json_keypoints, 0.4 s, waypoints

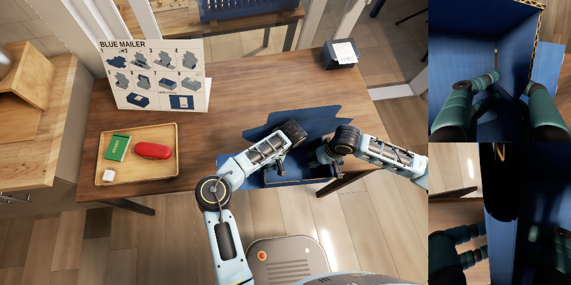R 464 -113 0, 1 2 -100, 3 100 2, 7, tips 19 -12 106, 19 11 106, -19 10 106, -19 -12 106. L 473 113 19, -14 37 -92, 2 93 37, 0, tips 19 8 130, 19 -7 130, -19 -4 128, -19 11 132. Base. Camera 228 236 859, 41 5 -91, -11 -99 -10
{"right": {"points": [462.7, -114.8, 119.9, 463.2, -126.2, -0.3, 464.0, -99.0, 0.2], "thumb": [18.6, -12.4, 106.4], "index": [18.6, 11.0, 106.2], "middle": [-18.6, 10.5, 106.1], "ring": [-18.6, -11.7, 105.7]}, "left": {"points": [489.0, 68.8, 129.3, 473.0, 122.4, 22.7, 472.6, 103.9, 15.3], "thumb": [19.0, 8.0, 129.7], "index": [18.6, -6.7, 129.9], "middle": [-18.6, -3.9, 127.9], "ring": [-18.6, 11.1, 131.8]}, "base": [0.0, 0.0, 0.000]}

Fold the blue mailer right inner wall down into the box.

{"right": {"points": [463.7, -114.1, 112.3, 463.3, -123.6, -7.8, 463.8, -103.6, -7.7], "thumb": [18.6, -5.1, 101.4], "index": [18.6, -0.2, 97.2], "middle": [-18.6, -0.7, 97.1], "ring": [-18.6, 0.5, 97.7]}, "left": {"points": [485.4, 83.3, 134.3, 472.7, 124.0, 21.7, 472.3, 104.7, 16.5], "thumb": [19.1, -5.3, 122.6], "index": [18.6, -2.6, 128.9], "middle": [-18.6, 0.2, 126.9], "ring": [-18.6, 5.1, 129.9]}, "base": [0.0, 0.1, 0.000]}
